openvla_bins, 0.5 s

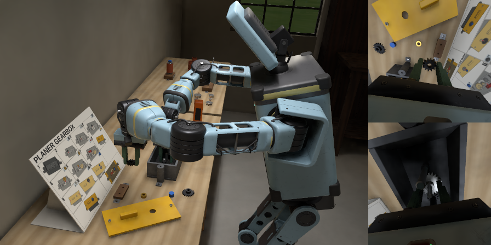R -78 159 1435, -5 90 44, 99 11 -12, 35. L -195 143 1218, -4 90 43, -98 -12 14, 33. Base. Camera 815, 4 -90 -44

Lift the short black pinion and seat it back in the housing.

130 73 108 128 131 130 109 128 128 128 128 128 128 0 128 128 128
